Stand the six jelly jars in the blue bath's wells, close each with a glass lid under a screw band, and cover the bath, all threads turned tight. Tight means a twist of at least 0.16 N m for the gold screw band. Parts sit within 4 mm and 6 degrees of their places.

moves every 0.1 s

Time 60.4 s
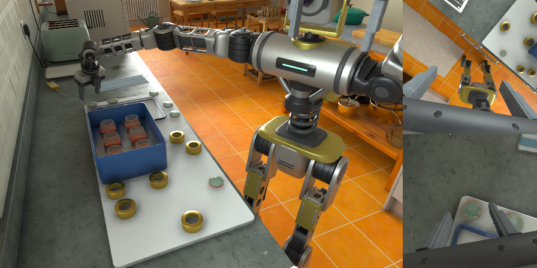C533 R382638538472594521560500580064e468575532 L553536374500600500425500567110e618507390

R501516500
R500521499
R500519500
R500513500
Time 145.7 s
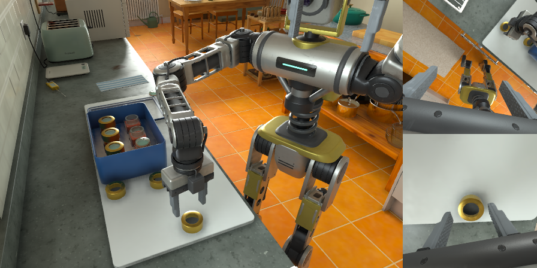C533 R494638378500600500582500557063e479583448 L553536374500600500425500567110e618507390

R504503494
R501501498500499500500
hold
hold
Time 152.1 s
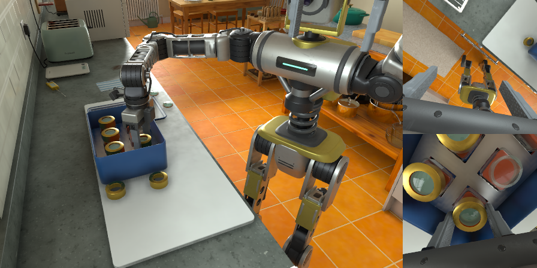C533 R455630439500600500537500593053e461578510 L553536374500600500425500567110e618507390

R500503501500554500500
R500503501500554500500
R500503501500554500500
R500503501500554500500
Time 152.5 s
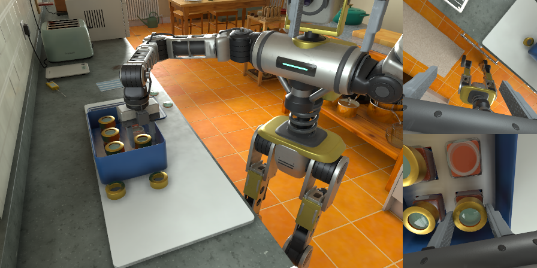C533 R455630439500600500591500540053e461579511 L553536374500600500425500567110e618507390

R500503501500554500500e500499501
R500503501500554500500
R500503501500554500500
R500503501500554500500
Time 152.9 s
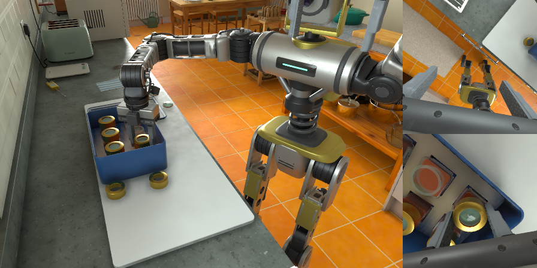C533 R456631439500600500597500474053e461579511 L553536374500600500425500567110e618507390

R500503501500554500500
R500503501500554500500
R500503501500554500500
R500503501501554500500e500498501
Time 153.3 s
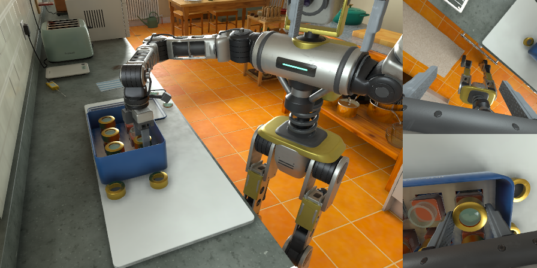C533 R456631439500600500542499409053e461580511 L553536374500600500425500567110e618507390

R500503501501554500500
R500502501500554500500
R500502501500554500500
R500502501501554500500
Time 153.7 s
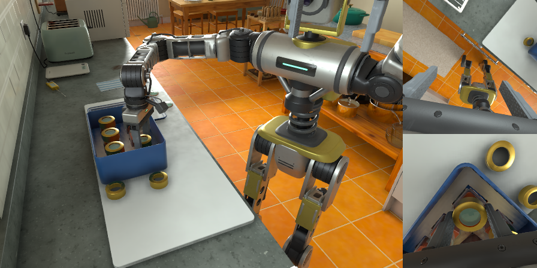C533 R456631439500600499467499406053e461580511 L553536374500600500425500567110e618507390

R500502500501554500500
R500502500501555500500
R500502501501554500500
R500502501500550500500e500499500
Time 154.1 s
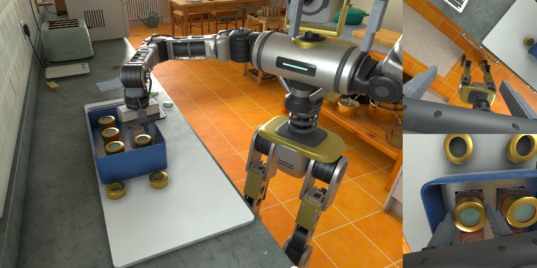C533 R456631439500600499410500456053e461581511 L553536374500600500425500567110e618507390

R500502501500533500500
hold
hold
hold
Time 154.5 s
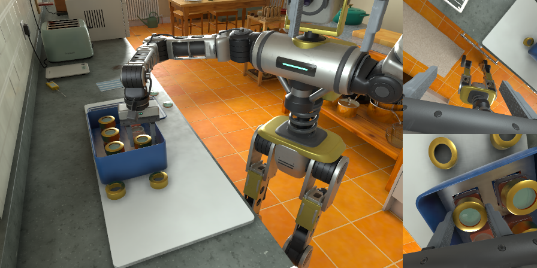C533 R456631439500600499403500474053e461580511 L553536374500600500425500567110e618507390

R500502501501500500510
hold
hold
hold
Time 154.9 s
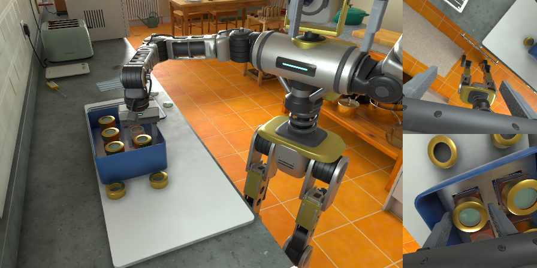C533 R456631439500600500403500474063e461580511 L553536374500600500425500567110e618507390

R500500499500489500500
R500500499500468500500
R500500500500452500500
R500500500500447500500
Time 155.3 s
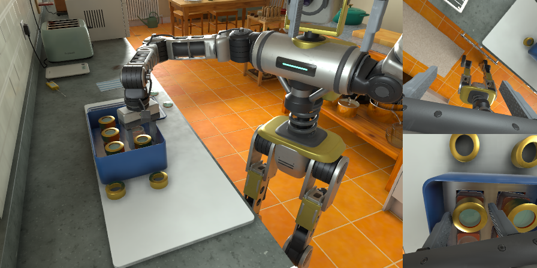C533 R456631439500600500427500431063e461580510 L553536374500600500425500567110e618507390

R500499500500446500500
R500499500500446500500
R500500500500446499500e500497502
R500500500500446500500
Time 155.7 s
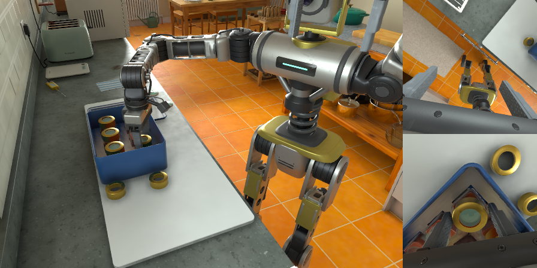C533 R456631439500600500488500401063e461580511 L553536374500600500425500567110e618507390

R500500500500447500500
R500500500500447500500
R500500500500446500500
R500500500500446500500
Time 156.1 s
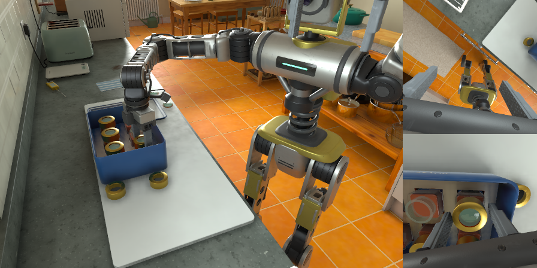C533 R456631439500600500561500421063e461580511 L553536374500600500425500567110e618507390

R500500500500446500500
R500500500500446500500e500497501
R500499500500446500500
R500499500500446500500
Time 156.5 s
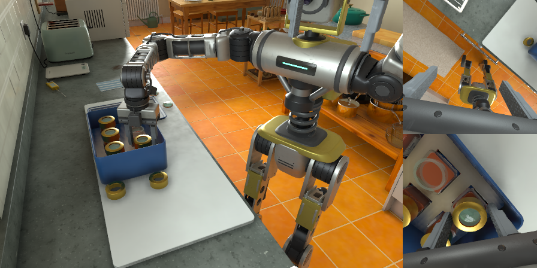C533 R456631439500600500600500497063e461579511 L553536374500600500425500567110e618506390

R500500500500446500500
R500500500500447500500
R500500500500447500500
R500500500500446500500
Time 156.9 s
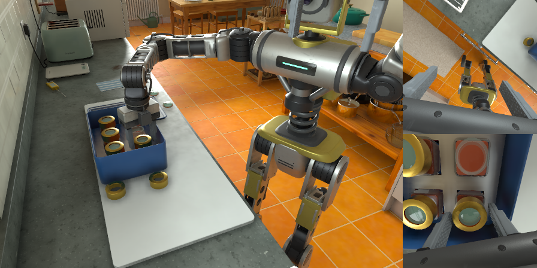C533 R456631439500600500579500561063e461579511 L553536374500600500425500567110e618506390

R500500500500446500500
R500500500500446500500e500497501
R500500500500446500500 Le499502501
R500499500500446500500
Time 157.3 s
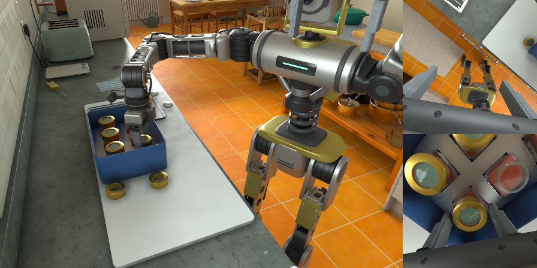C533 R456631439500600500503500600063e461579511 L553536374500600500425500567110e618506390

R500499500501458500500e499497498
R499499500500479500500
hold
hold
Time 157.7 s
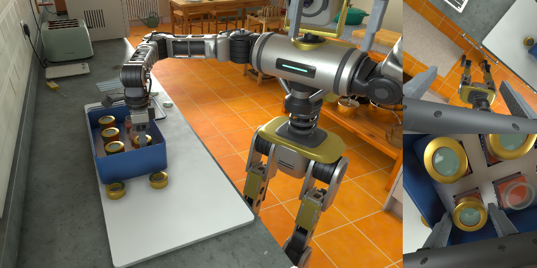C533 R455631439500600500474500597063e461578511 L553535374500600500425500567110e617508390

hold
R500500500500500500484
hold
hold
hold
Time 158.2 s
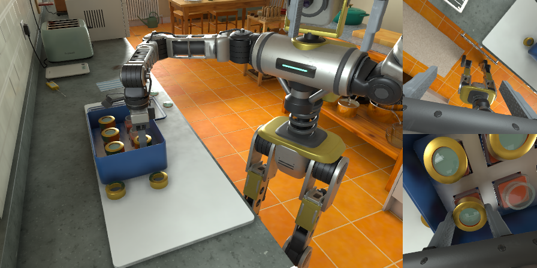C533 R455631439500600500474500597051e461578511 L553536374500600500425500567110e617508390

R500500500500512500495
R500501500500533500500
R500501500500549500500
R500501500500554499500
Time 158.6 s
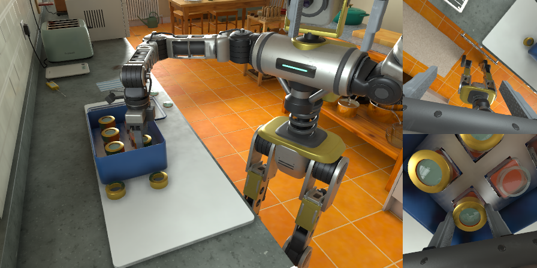C533 R455631439500600500515500599051e461578511 L553536374500600500425500567110e617508390

R500502500500555499500
R500502500500555500500
R500502500500554500500
R500502500500554500500e500498500
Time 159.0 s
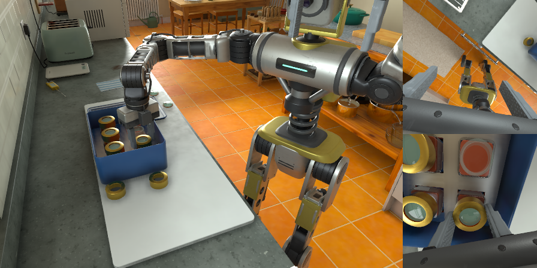C533 R455631439500600500581500559051e461579511 L553536374500600500425500567110e617508390

R500502500500555500500
R500503500499555500500
R500503500499555500500
R500503500500555500500
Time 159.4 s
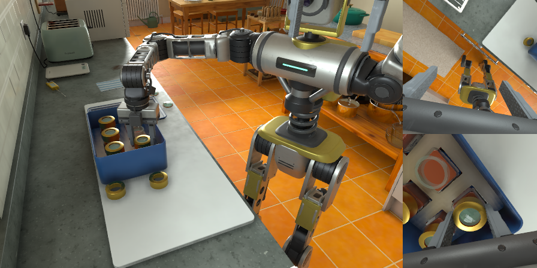C533 R456631439500600499599500483051e461579511 L553536374500600500425500567110e618507390

R500503500500554500500
R500504500500554500500
R500504500500555500500
R500504500499555500500e500498500
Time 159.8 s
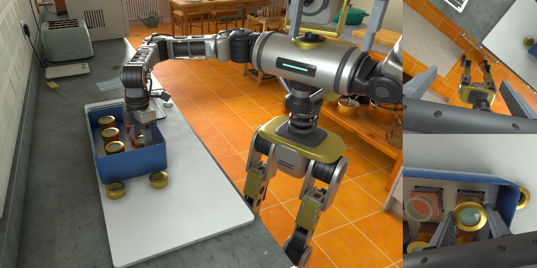C533 R456631439499600499557500418051e461580511 L553536374500600500425500567110e618507390

R500504500499554500500
R500504500500554499500
R500505500500548499500
R500505500499537499500
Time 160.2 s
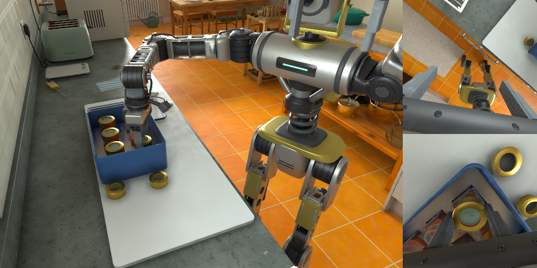C533 R456631439499600500484500401051e461580511 L553536374500600500425500567110e618507390

R500505500499526500500
R499505500500519500500
R499504501500514499500
hold
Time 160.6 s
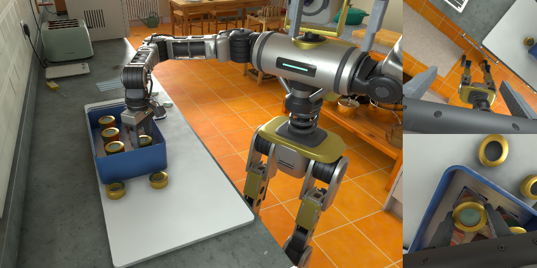C533 R456632439499600500460500408053e461580511 L553536374500600500425500567110e618507390

R500504500500505500500
hold
hold
hold
R500500500500500500500
